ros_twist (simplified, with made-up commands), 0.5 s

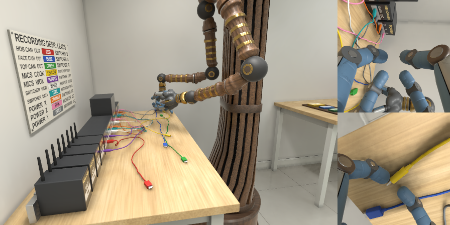R 425 -364 13, 0 0 -100, 83 56 0, 24, tips 0 -22 163, 146 0 157, 0 22 163, -145 0 158. L 438 -2 176, 85 -50 -16, 46 56 69, 34, tips 0 27 179, 27 0 179, 0 -27 179, -27 0 179. Base. Camera 255 1334 436, 7 -97 -25, -100 -6 -3

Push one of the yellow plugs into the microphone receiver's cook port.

right_twist: {linear: {x: 0.000, y: 0.000, z: -0.026}, angular: {x: 0.00, y: 0.00, z: 0.00}}
right_gripper: {position: 0.021}
right_thumb: {thumb_x: 0.000, thumb_y: 0.006, thumb_z: -0.001}
right_index: {index_x: 0.000, index_y: 0.000, index_z: 0.000}
right_middle: {middle_x: 0.000, middle_y: -0.006, middle_z: -0.001}
right_ring: {ring_x: 0.000, ring_y: 0.000, ring_z: 0.000}
left_twist: {linear: {x: 0.000, y: 0.000, z: 0.000}, angular: {x: 0.00, y: 0.00, z: 0.00}}
left_gripper: {position: 0.034}
left_thumb: {thumb_x: 0.000, thumb_y: 0.000, thumb_z: 0.000}
left_index: {index_x: 0.000, index_y: 0.000, index_z: 0.000}
left_middle: {middle_x: 0.000, middle_y: 0.000, middle_z: 0.000}
left_ring: {ring_x: 0.000, ring_y: 0.000, ring_z: 0.000}
cmd_vel: {linear: {x: 0.000, y: 0.000}, angular: {z: 0.000}}
